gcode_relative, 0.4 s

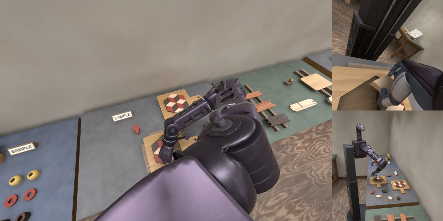R 184 -136 59, -5 -3 -100, -53 85 0, 22, tips 14 15 91, 14 61 92, 5 38 53, -9 36 47, -18 35 43. Base. Head -40 57. Camera 103 -48 704, 41 -34 -84, -64 -77 0

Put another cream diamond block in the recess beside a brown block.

G91 G1 X-11.9 Y-4.6 Z-6.2 A-0.1 B0.2 C4.5 S6.4
